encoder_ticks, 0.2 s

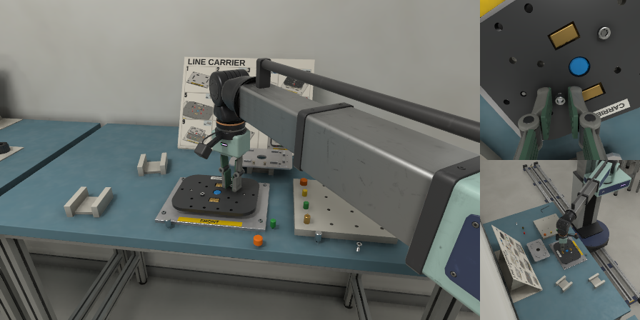R joints 55 90 158 158 0 -90 -119, 490 -639 893, 0 0 -100, 90 -44 0, 17. Torso joints 630. Base. Camera 385 -22 1279, 12 -88 -46, -99 -14 0
2679,3073,158,158,2050,1022,692,17,630,0,0,2048

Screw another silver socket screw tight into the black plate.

2679,3073,158,158,2048,1021,283,17,630,0,0,2048
